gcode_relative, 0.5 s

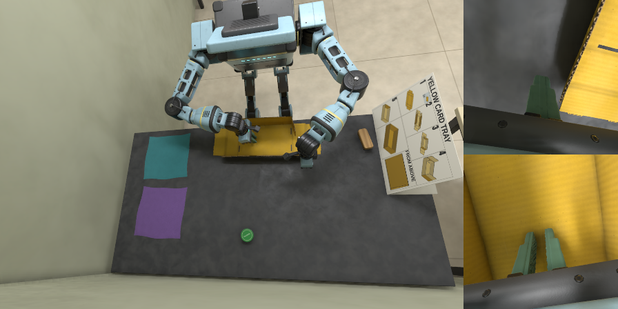R 469 -54 817, 2 32 -95, 100 -3 1, 14. L 618 186 850, 0 0 -100, -100 4 0, 0. Base. Camera 1021 102 2036, -36 -20 -91, -2 98 -21

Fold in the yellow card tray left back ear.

T1 G91 G1 X0.0 Y0.0 Z0.0 A0.0 B0.0 C0.0 S14.3
T2 G91 G1 X-40.2 Y9.4 Z0.3
